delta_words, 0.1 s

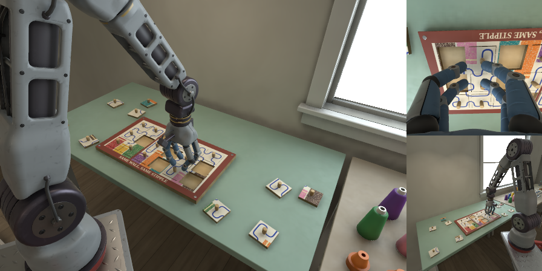R -61 545 606, -1 100 0, -83 -1 55, 24, tips 18 -20 147, 18 20 147, -18 19 146, -18 -19 147. Base. Camera 604, 1 59 81, 100 -1 0

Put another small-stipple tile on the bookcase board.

R right 35 up 2 near 31 cw 1 close 1t500500500i500500500m500501500r500499500 B500500500
